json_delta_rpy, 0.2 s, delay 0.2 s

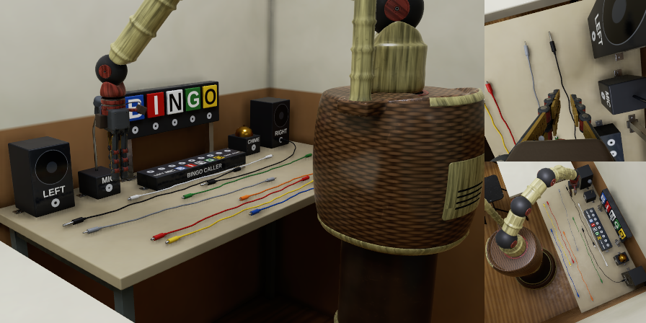R 590 453 893, 1 1 -100, 100 -5 1, 23. Base. Camera -697 1089 1308, 73 -62 -27, -65 -76 0

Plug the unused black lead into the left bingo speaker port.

{"arm": {"position": {"x": -7.5, "y": 44.0, "z": -12.7}, "rotation": {"roll": 2.6, "pitch": 0.5, "yaw": 3.5}}}
